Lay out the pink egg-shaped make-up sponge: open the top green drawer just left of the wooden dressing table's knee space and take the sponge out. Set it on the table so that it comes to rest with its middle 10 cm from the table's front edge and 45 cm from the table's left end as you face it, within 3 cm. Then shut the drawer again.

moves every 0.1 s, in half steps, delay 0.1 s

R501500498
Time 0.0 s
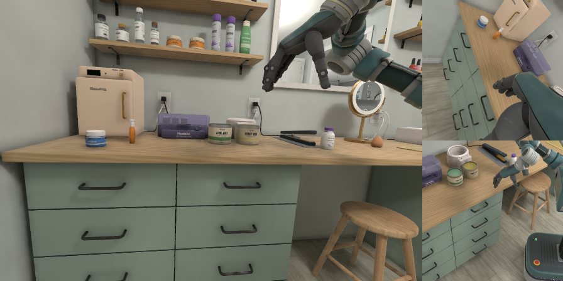C509 R544486354500600500420500561096t515488623i521606624m504606625r487607622l472604602e607452409

R498500494501506504500t500506501i500494501m500494500r500494500l500496502e502490493
R494500493503518510500t500511501i500489501m500488500r500488500l500491504e506470479
R490502488504528513500t500511501i500488501m500488500r500488500e512450463
R490502488505534517500t500512500i500488500m500488500r500488500e515440452
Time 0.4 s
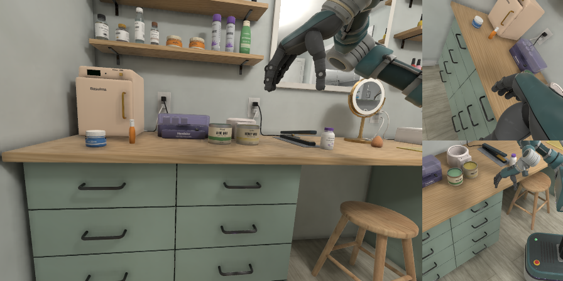C509 R542487353495600501427496569082t515498624i521595626m504596625r488596622l472596606e608446405

R488502487505536517500t500512500i500489500m500488500r500488500l501495503e514438442
R488502489506536519500t500512500i500489500m500488500r500488500l501490503e504454443
R486506489506536519500t500512500i500489500m500488500r500488500l501485502e495466443
R488512493508536519500t500511500i500489500m500488500r500488500l500485501e488478445
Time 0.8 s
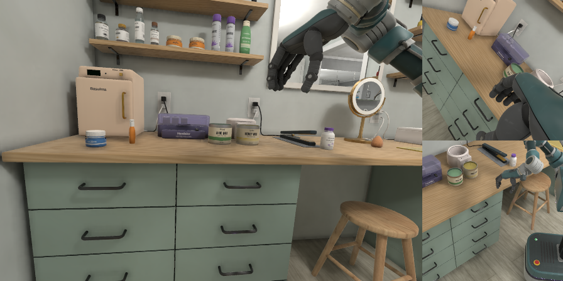C509 R539487351483598508448485584053t515512624i521580626m504581625r488581622l473585609e610437393

R486518496508536519500t500510500i500488500m500488500r500488500l500488500e480486448
R487528500510534518500t500509500i500494500m500495500r500495500l500495500
R485544507514532519500t500502500i500495500m500496500r500496500l500495500
R486562517518530518500t500503500e449534469
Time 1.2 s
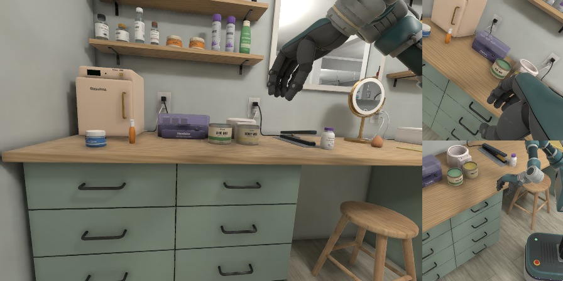C509 R536493352474595519472473592032t515523625i521570626m504571625r488571622l473574609e605435383

R487582527521526515500t500502499i500496499l500497500e432566495
R488598537522518512500t501510498i500494499m500497499e427594520
R490608543523508508500t500502500i500499500m500499500e435602528
R495610545525502505500t500499501i500503501e449588519
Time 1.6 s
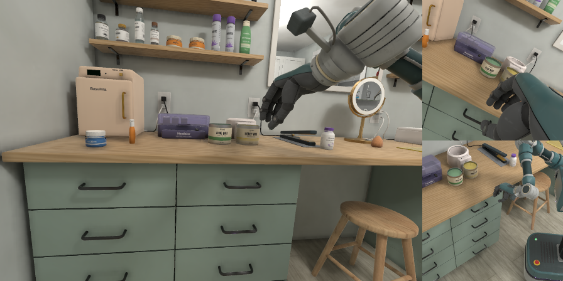C509 R533511360469588536487458590022t516529623i521565625m504567625r488569622l473571609e592451385

R497608545524500503500i500504500e461570508
R497606545524500503500i500502500e466564498
R495606545524500503500e467568493
R494608548524502503500e468572491
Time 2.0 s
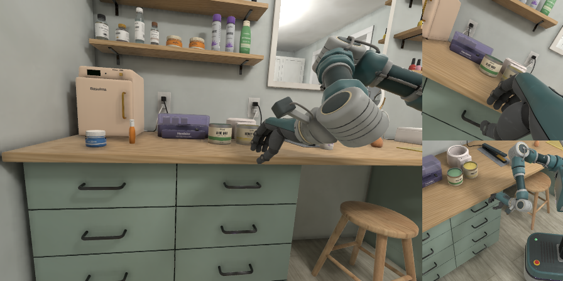C509 R532530368467581549488445583028t515526625i521568625m504568625r488569622l473571609e586462386

R493604546522502504500e469576488
R494602543521500502500e474578489
R496586537517500501500
R498564528513500502500
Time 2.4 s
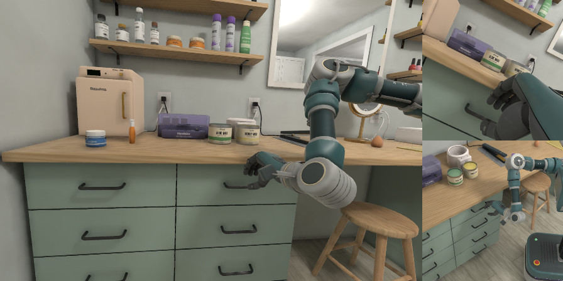C509 R531553379466571562490432573028t515525625i521568625m504568625r488569622l473571609e579480383

R501536516509500502500
R502516506
hold
hold
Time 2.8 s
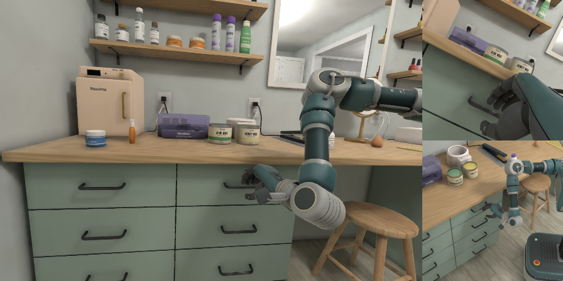C509 R530558381465568564490429570028t515525625i521568625m504568625r488569622l473571609e578484382

hold
hold
R502498499
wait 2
R501500502
R499506519507500502500
R499516540513500502500e501520510
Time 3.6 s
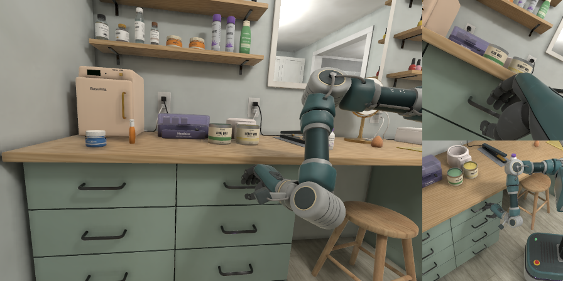C509 R530558382465567565490428569028t515525625i521568625m504568625r488569622l473571609e578485382

R499522552517500501500e503528516
R497522553515500502500e503528518
R497520545513498502500e503528516
R498518534509498502500t500503500i500497500m500497500r500497500l500497500e502528514
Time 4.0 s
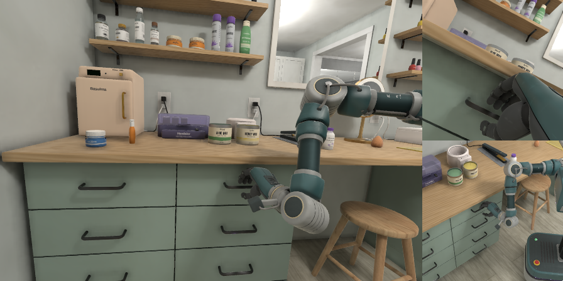C509 R529563393464560572491421561028t515525625i521568625m504568625r488569622l473571609e578490385

R498516530506500500500t500505499i500498500m500499500l500496500e506526519
R497512526504500501500t501512497i500494499m500497499l500497500e505524515
R499508517t500503500i500498500m500499500r500499500e503516510
Rt500506498i500496499m500497499e502508506
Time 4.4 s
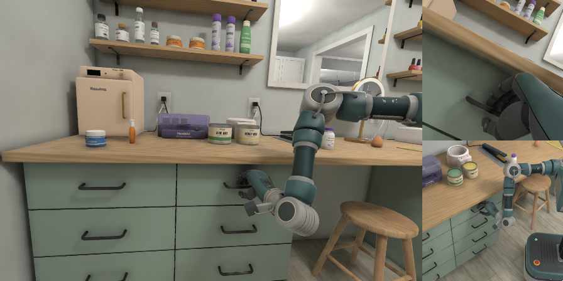C509 R529565398463557573491419558017t516533623i521564625m504566625r488566622l472568609e579494388

Rt499495501i500501500m500500501
Rt499498501i500498500m500498500r500497500l500497500
Rt500499502i500497501m500496501r500495500l500495500
Rt500502501m500495500r500495500l500495500
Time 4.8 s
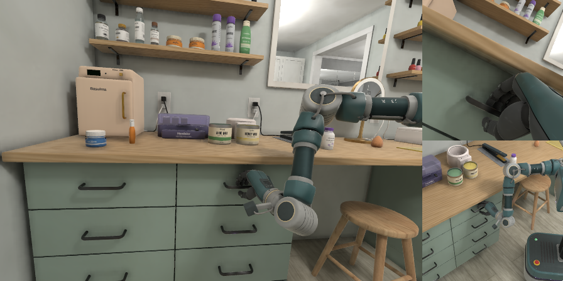C509 R529565398463557573491419558016t515531624i521562625m504563625r488563622l472565609e579494389

Rt500505500i500495500m500495500r500495500l500495500
Rt500505500i500494500m500494500r500495500l500495500
Rt500505500i500494500m500495500r500495500l500495500
Rt500505500i500500499m500494500r500494500l500498500
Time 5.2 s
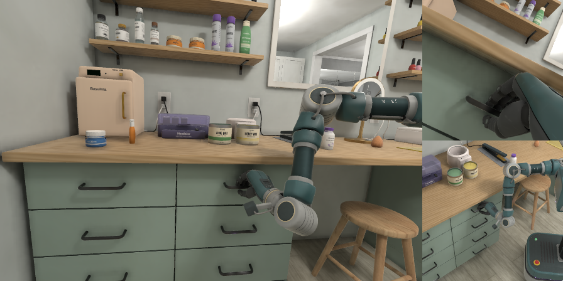C509 R529565398463557573491419558006t515536625i521558626m504557626r488557622l472560609e579494389

Rt500505500m500495500r500494500l501501500
Rt500503499i500497499m500499499r500495500l501499500
R501500498t501512495i499489497m500498498r500496500
Rt503523489i499482494m500495496r501496498l500497499
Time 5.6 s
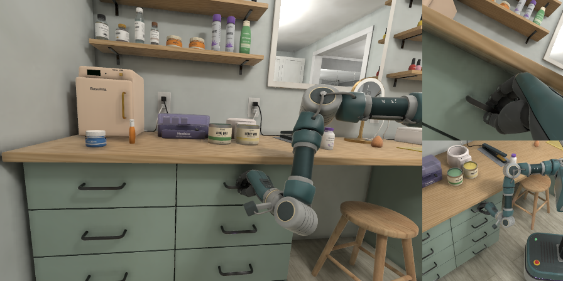C509 R529565398463557573491419559000t515541624i521557626m504553625r487551622l473559610e579494389

Rt504530484i499479492m501492496r501494497l500497499
Rl500497499
Rr500497499
R503494495t504526486i503480491l500497499
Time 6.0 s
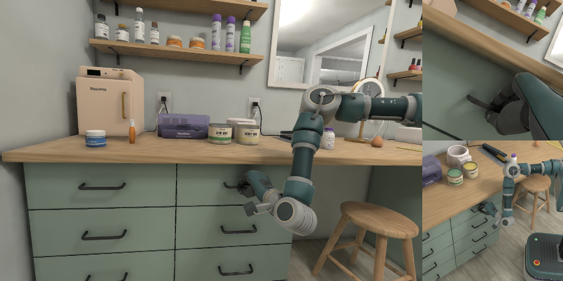C509 R529566399463558573491420559000t515544623i516554625m505550624r488548621l472558609e579494389

hold
R502494487t503526486r501497499
R502494472498500501500e492496481
R504494459494500502500e489488472
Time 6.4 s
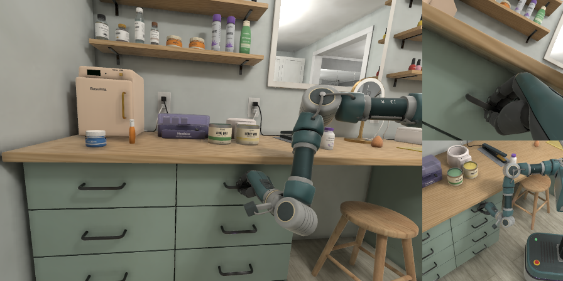C509 R529566399464558573491420559000t517544623i522554626m505549623r488548621l472557609e579494389

R507494448492500500500t503528485i497481491l501498500
R509494426489498499500
R511492411485498498500e488494468
R511492411480500498500e491486471
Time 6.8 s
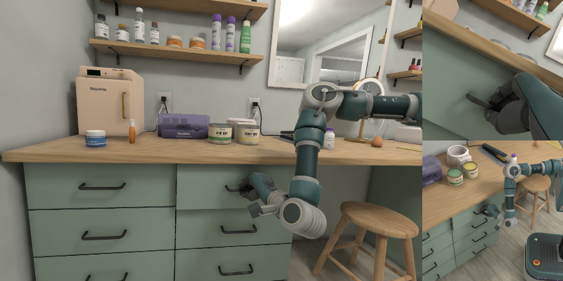C509 R531566387464564568490425565000t517545622i521555625m505549623r488548621l473557609e577492384

R512494421479502498500e493490475
R512494423477502499500
R514492421475500499500
R514492421472500498500
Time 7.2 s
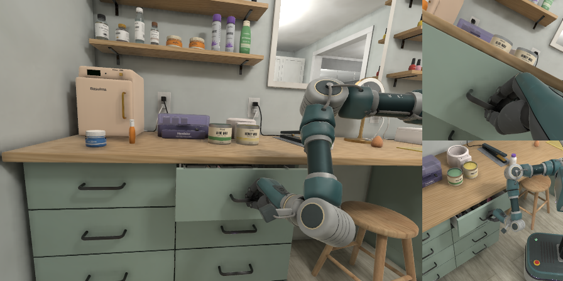C509 R533566372465574557489436576000t517545622i521554625m505549623r488547621l473557609e576491380

R513492419472500498500
R515492418473500500500
R515492416471498500500e498512492
R515492416471498500500e499516496
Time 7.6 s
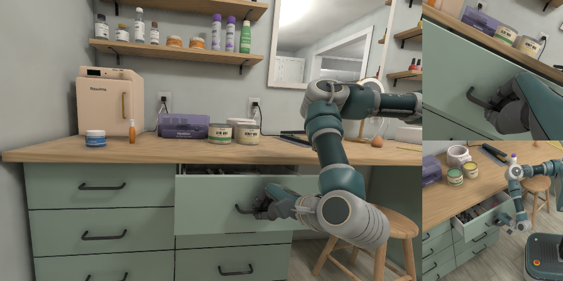C509 R535566356466585541488452587000t517546622i521554625m505548623r488547621l473557609e576492378

R514492421469498501500e498524501
R514490429473498502500i499481492l499499500e498524501
R512490442477498501500
R509492460485498500500
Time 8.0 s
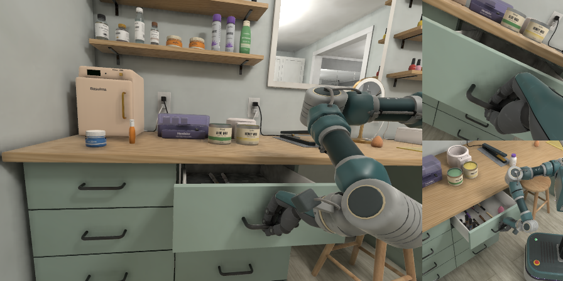C509 R537566343466590526487468594000t517546622i518555626m505548623r488547621l472556609e576496378

Ri502480491r500499500l500498500
hold
hold
R504490499l500498499
Rt502520490i500485494
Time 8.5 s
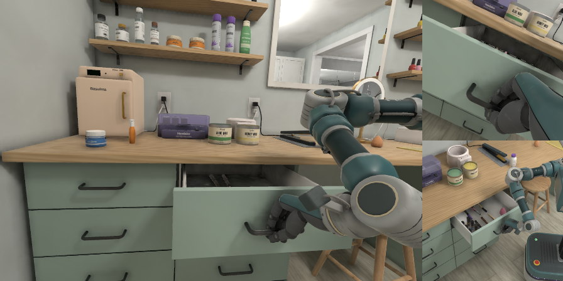C509 R538566339466592521486473595000t517546622i520555626m505548623r488547621l472555609e576497377

Rt500507497i500495498m500499499l500499500
Rt500499500i499500500m500501500r500501500l500501501
Rt500499500i499501500m500502500r500502500l500502500
Rt500499499i500501499m500502500r500503500l500502500
Rt500499499i500501499m500503500r500503500l500502500
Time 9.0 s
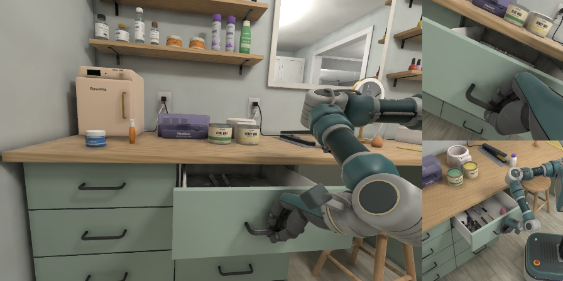C509 R538566339466592521486472595000t517543623i520557626m505550623r488549621l472557610e576497377

Rt499495500i500505499m500508500r500507500l500508500
Rt499487501i500508499m500513501r500513501l500508500
Rt498487502i501508500m499516502r500509500l501508499
Rt499492502m499515502r500509500
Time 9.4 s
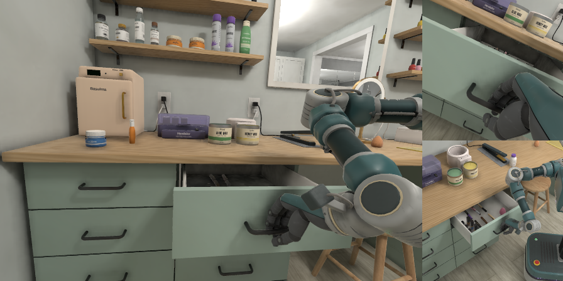C509 R538566339466592522486472595012t516535623i520564625m505558624r488559622l472565610e576497377

R502494501t499496501i502503500m499513501r500506500l500503500
R503476495t500496500i501504499m499514500r500507500l501504500
R503454489498502501500t500497500i501502499m499511501r499504500l501502500e500458492
R502430487497504497500t500492500i500505499m499514500r500506500l501506499e501434489
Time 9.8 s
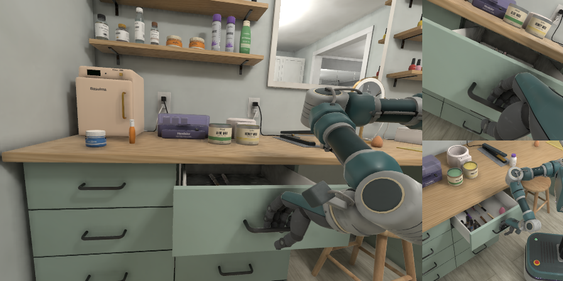C509 R538563338466592522486472595029t515527624i522572625m504571625r488570622l472572609e575496377

R504416486493508492500t500488500i500509500m500517499r500507499l500511500e505428494
R501402489492512486500t500484500i499512500m500512499r500513500l500514500e511420501
R502392493489514483500t500485500i499511501m501506500r500513500e517412501
R514390511485518479500m501501501r500510500e527406515
